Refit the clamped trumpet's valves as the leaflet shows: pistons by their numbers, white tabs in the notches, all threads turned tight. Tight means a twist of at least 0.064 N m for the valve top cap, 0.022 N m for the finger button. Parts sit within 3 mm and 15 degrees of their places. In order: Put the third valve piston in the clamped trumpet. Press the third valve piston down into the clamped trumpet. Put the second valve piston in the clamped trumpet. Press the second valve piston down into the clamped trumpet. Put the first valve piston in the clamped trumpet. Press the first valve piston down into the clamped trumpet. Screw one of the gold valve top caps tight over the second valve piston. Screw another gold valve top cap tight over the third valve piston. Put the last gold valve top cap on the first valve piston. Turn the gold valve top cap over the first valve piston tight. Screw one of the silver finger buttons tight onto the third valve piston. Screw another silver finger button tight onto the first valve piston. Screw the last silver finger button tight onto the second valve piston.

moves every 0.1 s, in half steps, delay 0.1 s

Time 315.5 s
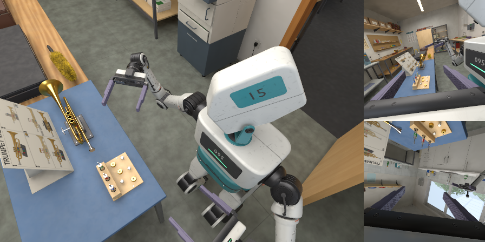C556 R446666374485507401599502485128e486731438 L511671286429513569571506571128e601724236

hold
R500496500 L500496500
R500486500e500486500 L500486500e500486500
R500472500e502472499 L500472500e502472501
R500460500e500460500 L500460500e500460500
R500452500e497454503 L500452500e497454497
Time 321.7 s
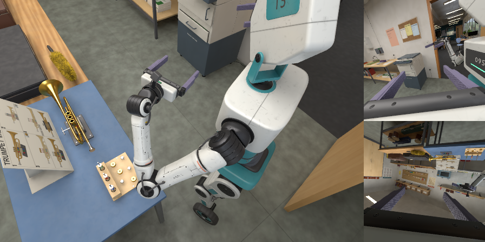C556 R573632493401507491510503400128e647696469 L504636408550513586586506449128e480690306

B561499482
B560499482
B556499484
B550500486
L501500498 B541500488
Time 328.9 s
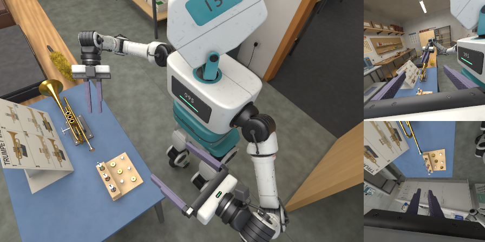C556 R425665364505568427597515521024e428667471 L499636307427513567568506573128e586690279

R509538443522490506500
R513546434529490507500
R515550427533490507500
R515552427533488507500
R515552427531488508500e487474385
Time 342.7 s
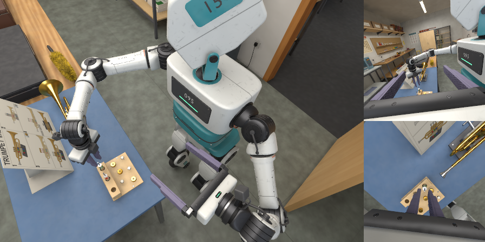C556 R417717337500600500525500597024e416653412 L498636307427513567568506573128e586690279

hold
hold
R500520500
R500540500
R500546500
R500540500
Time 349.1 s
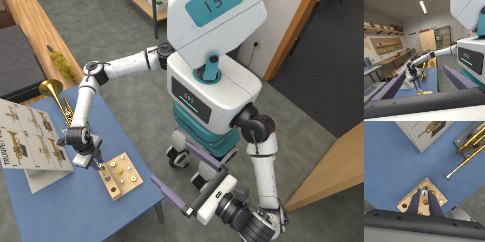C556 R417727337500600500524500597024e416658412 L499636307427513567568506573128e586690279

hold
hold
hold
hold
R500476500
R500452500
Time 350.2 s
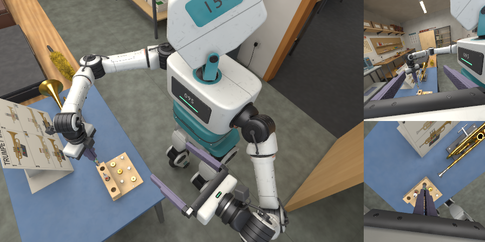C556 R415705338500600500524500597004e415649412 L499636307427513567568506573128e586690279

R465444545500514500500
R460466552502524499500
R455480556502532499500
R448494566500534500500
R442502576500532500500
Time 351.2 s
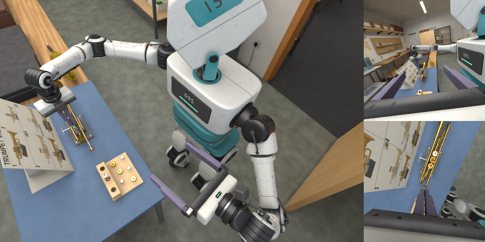C556 R387695374501600500569500572004e414645440 L499636307427513567568506573128e586691279

R438504577500530500500
R445506571500528500500
R454506560501524502500
R465502545501518502500
R475500530502512501500
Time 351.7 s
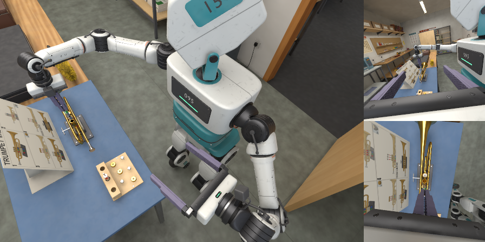C556 R372696393500600500586500551004e416646451 L498636307427513567568506573128e586691279

R487500514502506499500
R497500503500502500500
hold
hold
hold
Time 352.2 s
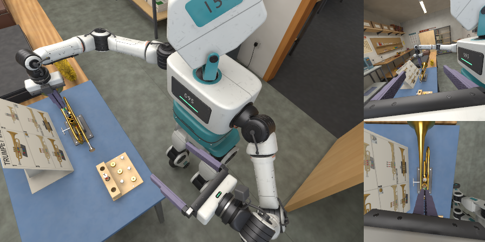C556 R369696396500600500588500548004e416645452 L499636307427513567568506573128e586690279

R500508500
R502514499
R500516500
R500514500
R500512500
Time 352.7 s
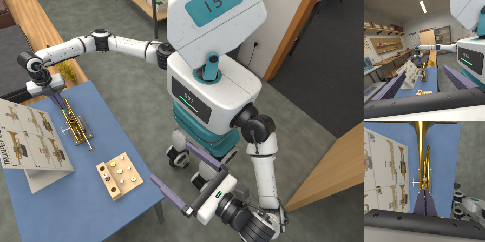C556 R370699395500600500588500548004e416646452 L499636307427513567568506573128e586690279

R500512500e499498504
R500514500e499498504
Re501502502
R500510500
hold
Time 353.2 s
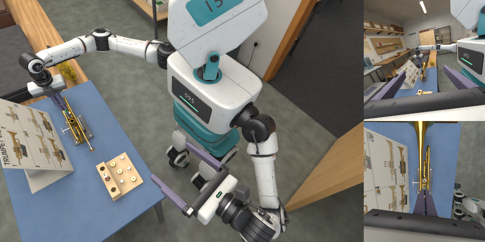C556 R370700396499600500588500548004e416646453 L499637307427513567568506573128e586690279

R500512500
R500526500
R500544500
R500558500
R500566500
R500568500
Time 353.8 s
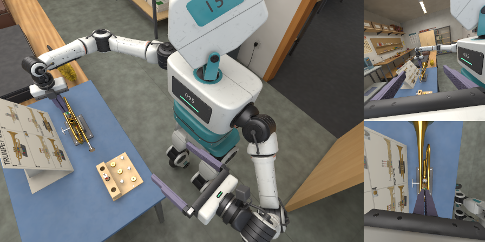C556 R370705395499600500588501548004e417648453 L499636307427513567568506573128e586690279

R500564500
R500560500
R500554500
R500540500
hold
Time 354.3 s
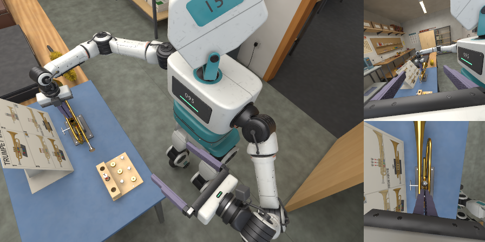C556 R370717396500600500588500548004e417652454 L499636307427513567568506573128e586690279

hold
hold
R500510500500500500511
R500502500
R500500500
hold
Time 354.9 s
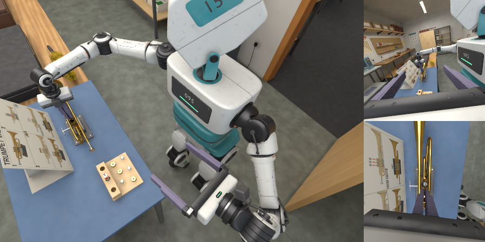C556 R370718396500600500588500548014e417652454 L499636307427513567568506573128e586690279

hold
R500498500
R500482500
R502464499
R509460504
R514468506
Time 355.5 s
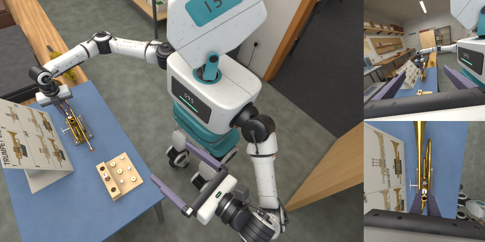C556 R370714396500600500588500548015e417651454 L498636307427513567568506573128e586690279

R512490507
R507510504
R504522501
R502526501
R502528501
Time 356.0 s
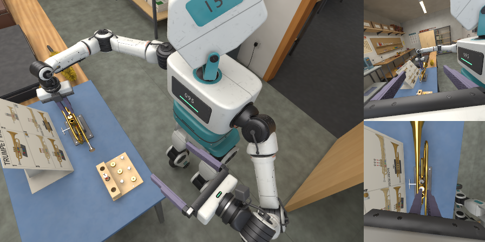C556 R372710397499600499588502548015e418650457 L499636307427513567568506573128e586690279

hold
hold
R504494501503500495509
R509472493
R524468466499510498500
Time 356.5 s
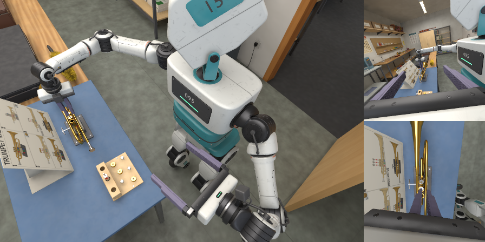C556 R373711397499600500588500548015e418650457 L499637307427513567568506573128e586691279

R544478440500518500500e491490475
R555490423500522500500e487492462
R560498415500526500500e488500456
R562502415500528500500e488504449
R563500414500526500500e488500443
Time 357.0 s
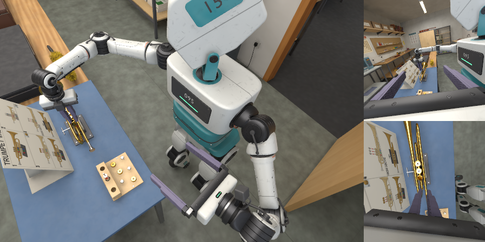C556 R385706380500600500595500532024e415648448 L498636307427513567568506573128e586690279

R563500412499526498500
R561500413498526499500
R562500415498526501500
R563500414500526500500
R563500414500528500500
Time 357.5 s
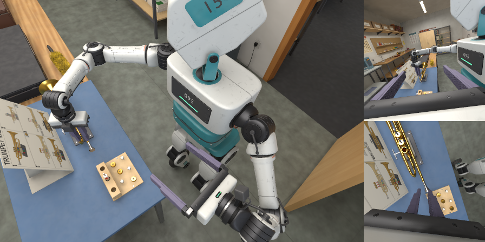C556 R402706357500600500600500507024e413649430 L498636307427513567568506573128e586690278

R562500415500528500500
R560502417498528499500
R557506420498526499500
R548520433498522501500
R538538448500516500500
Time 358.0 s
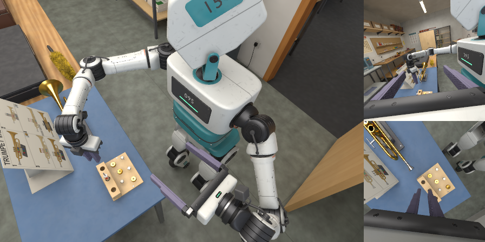C556 R420707333500600500598500481024e417649407 L499636307427513567568506573128e586690278

R523548469
R508548485
R503530495498500501500
hold
R500500500
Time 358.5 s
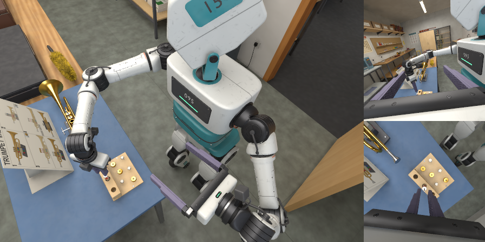C556 R426717325500600501596500474024e420654400 L498636307427513567568506573128e586690279

hold
hold
R500520500
R500540500
R501548502
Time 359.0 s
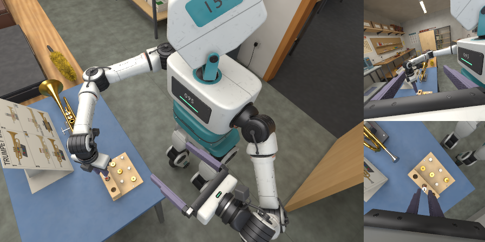C556 R426720325500600500596500474024e420655400 L499636307427513567568506573128e586690279

R500542500
R500524500
R500506500
hold
hold
R500500500500500500476
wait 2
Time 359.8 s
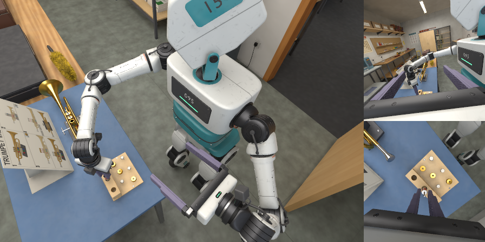C556 R426727325500600500596500474024e420659400 L499636307427513567568506573128e586690279

hold
hold
hold
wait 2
R500476500
R500448500
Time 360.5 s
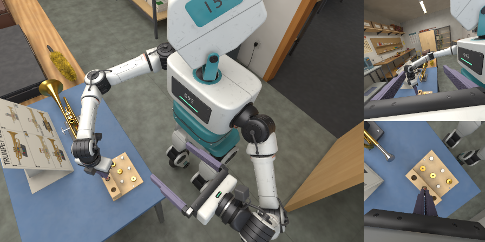C556 R426727325500600500596500474004e420659400 L499636307427513567568506573128e586690279

R500422500
R497408503
R489400513
R480404526500498500500
R471426539500490500500
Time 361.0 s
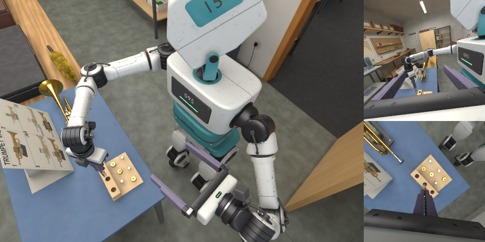C556 R424706327500600500596500474004e419649401 L499636307427513567568506573128e586691279

R462452550500480500500
R454474558502472499500
R446488569502466499500
R440498577500466500500
R435504582500466500500
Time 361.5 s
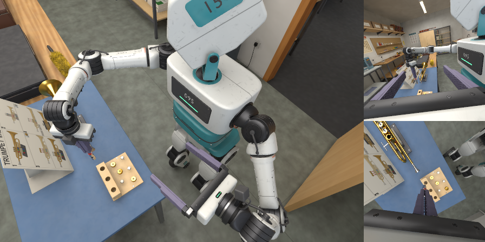C556 R413693341500600500600500495004e415644414 L499636307427513567568506573128e586691279

R434504583500466500500
R434504583502468499500
R434506585502468499500
R434506585501466502500
R434506585501466502500
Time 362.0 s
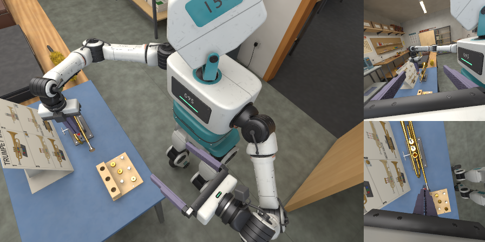C556 R394695364501600500596500526004e413645435 L499636307427513567568506573128e586691279

R435506582502468499500
R442504574502470499500
R449504564501472502500
R462502550501480502500
R474500534500488500500
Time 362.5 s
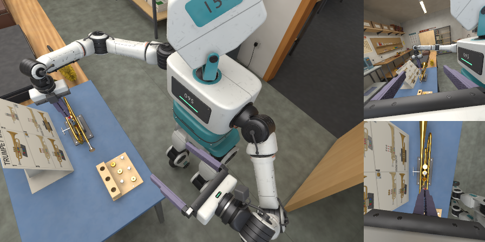C556 R377696386500600500584500554004e415646448 L498636307427513567568506573128e586691279

R486500516500494500500
R497500503501498502500
hold
hold
R500500500
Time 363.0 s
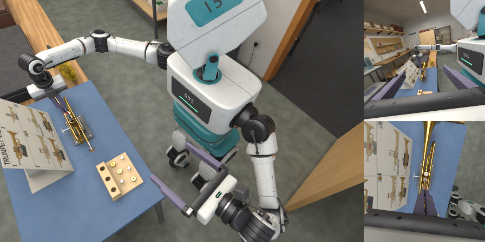C556 R374696390500600500581500559004e416646450 L499636307427513567568506573128e586691279

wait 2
R500506500e500496500
R500512500e500494500
R500514500
R500512500
R500512500
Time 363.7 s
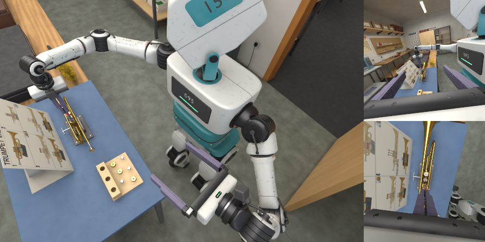C556 R374698390500600500581500559004e416646451 L499637307427513567568506573128e586691279

R500514500
hold
hold
hold
R500526500
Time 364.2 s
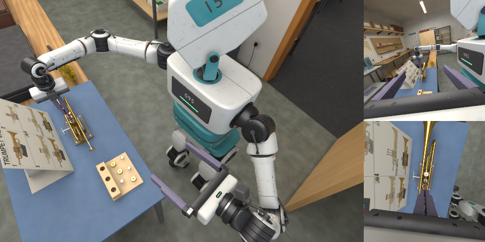C556 R374700390499600500581501559004e416646451 L499636307427513567568506573128e586690279

R500544500
R500554500
R500558500
R500560500
R500560500
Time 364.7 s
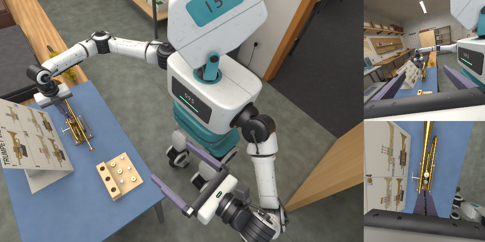C556 R374710390499600500581501558004e416649452 L499636307427513567568506573128e586691279

R501556502
R501548502
R500532500
R500518500
hold
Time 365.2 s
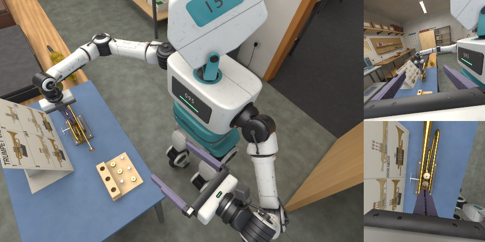C556 R374718390500600500581501558004e416652452 L499636307427513567568506573128e586691279

hold
R500508500500500500511
R500502500
R500500500
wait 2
R500496500
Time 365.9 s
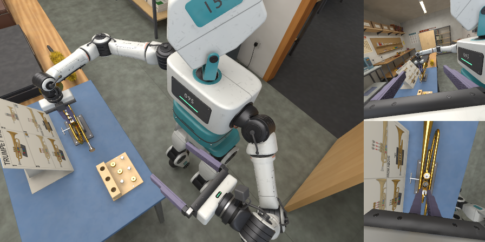C556 R374718390500600500581500558015e416652452 L499636307427513567568506573128e586691278

R500480500
R501464502
R508462506
R513468509
R510490508
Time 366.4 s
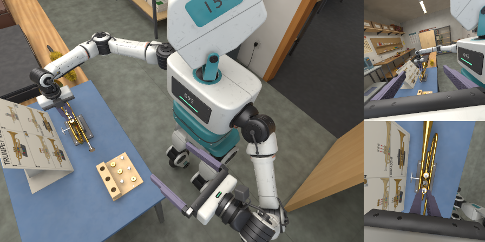C556 R374712391499600500581501559015e417650453 L499636307427513567568506573128e586690279

R508510506
R505522503
R502522501
R502524501501498498500
hold
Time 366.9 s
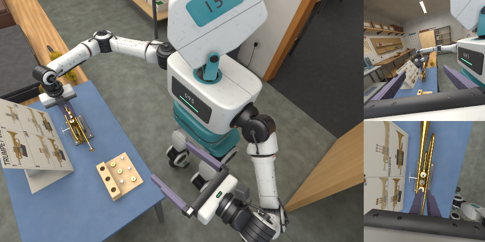C556 R376712392499600499581502558015e417650455 L499636307427513567568506573128e586690279

hold
R502496501503500497520
R509476495
R529466471499500498500
R554474448
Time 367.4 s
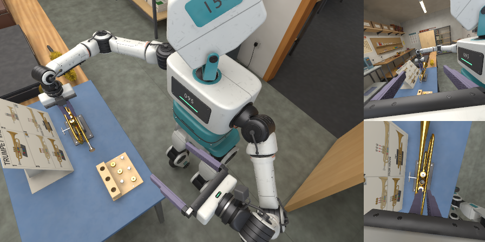C556 R377709392500600500581500559025e417650455 L498637307427513567568506573128e586691279

R565490436
R571498433
R573500432e490494463
R575500432e490494457
R574498430
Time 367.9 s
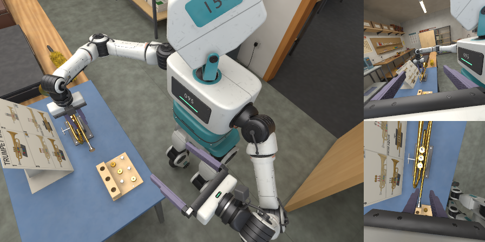C556 R395706375500600500581500559035e415649447 L498636307427513567568506573128e586691278

R572500430
R572500430
R574502430
R574504430
R573508432
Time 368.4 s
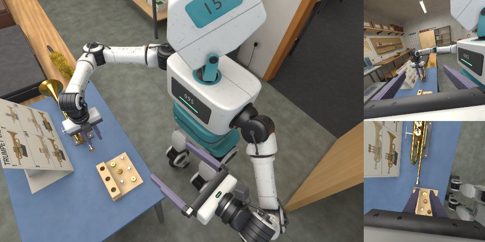C556 R416706355500600500581500559035e413649430 L499636307427513567568506573128e586691278

R567524436
R561544442
R549568453
R533584468
R518588483
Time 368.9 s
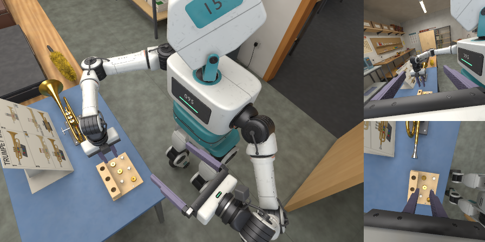C556 R434716339500600500581500559035e416654412 L499636307427513567568506573128e586691278

R507584494
R502568499
R500548500
R500524500
R500506500
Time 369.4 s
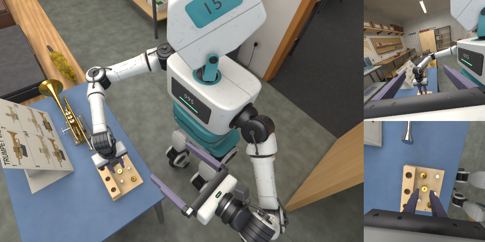C556 R436736337500600500581500559035e418664409 L499636307427513567568506573128e586691278

R500500500
hold
hold
R500518500
R500536500
R502538499
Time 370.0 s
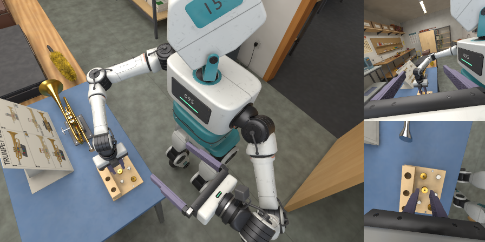C556 R436740337500600500581500559035e418665409 L499636307427513567568506573128e586691278

R500530500
R500518500
hold
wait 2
R500500500500500500465
hold
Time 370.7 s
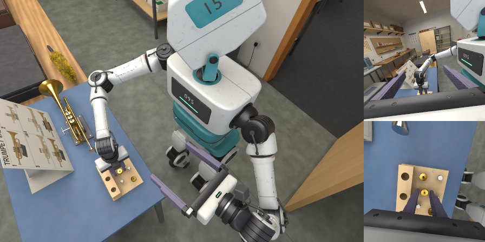C556 R436745337500600500581500559035e419668409 L499636307427513567568506573128e586691278

hold
hold
hold
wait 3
R500474500
R500446500
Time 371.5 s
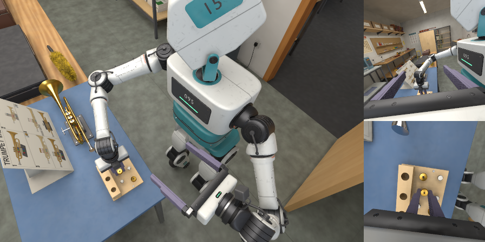C556 R436745337500600500581500559025e419668409 L499636307427513567568506573128e586691278

R499422502
R497406503
R488398509
R479400520
R462412535502496499500
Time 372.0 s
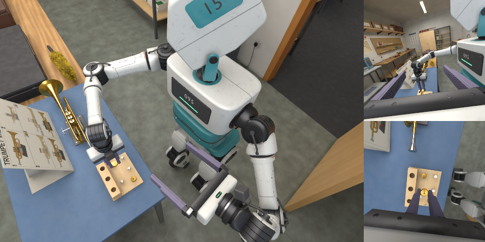C556 R434720338500600499581500559025e416658411 L499636307427513567568506573128e586691278

R445428550502490499500
R432452560500482500500
R424472569500476500500
R420488572502474499500
R418498572502478501500e501488570
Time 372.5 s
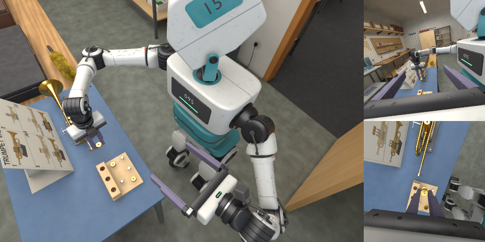C556 R417705354500600499571500571025e413650426 L499636307427513567568506573128e586691278

R420504572501480502500
R420504572500480500500
R418504572500480500500
R418502572501480502500
R418502572501480502500
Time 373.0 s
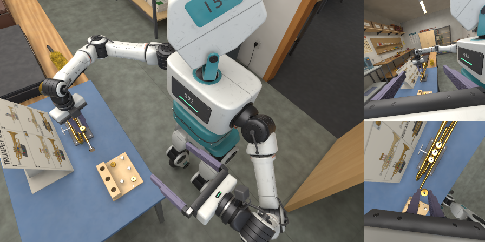C556 R394706374501600499555500583025e414649444 L498637307427513567568506573128e586691279

R420502572501480502500
R422502569501480502500
R427504566501482502500
R445508550502486501500
R465512532502492501500
